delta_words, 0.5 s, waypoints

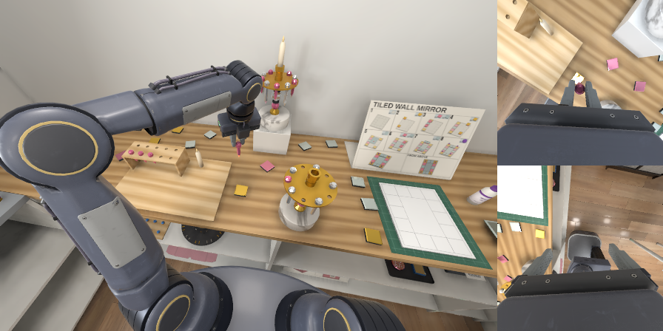R 499 312 -1, 0 100 0, 7 0 -100, 110. L -35 393 446, -9 97 24, 94 0 35, 19. Base. Head 8 49. Camera 1504, 0 75 66, 100 0 0

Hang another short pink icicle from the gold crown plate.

R right 1 L right 191 up 38 near 49 cw 25 close 5 B500500500
